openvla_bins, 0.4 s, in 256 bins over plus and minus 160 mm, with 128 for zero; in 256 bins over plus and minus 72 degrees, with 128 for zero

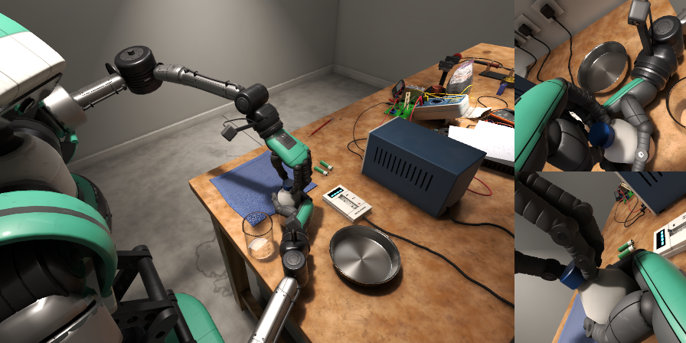R 66 55 733, -51 -47 72, 85 -39 35, 12, tips 16 24 122, 23 56 124, 5 46 121, -12 52 119, -27 67 109. L 77 34 670, 8 76 64, -78 -35 52, 16, tips 1 -31 122, 23 -61 125, 4 -62 126, -12 -56 122, -28 -58 109. Camera 594, -9 -76 -64

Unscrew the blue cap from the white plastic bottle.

128 128 128 128 128 128 0 129 128 128 128 130 129 127 128 129 128 128 128 128 128 128 127 127 128 124 94 99 0 131 127 126 128 127 129 128 128 127 128 128 128 128 128 128
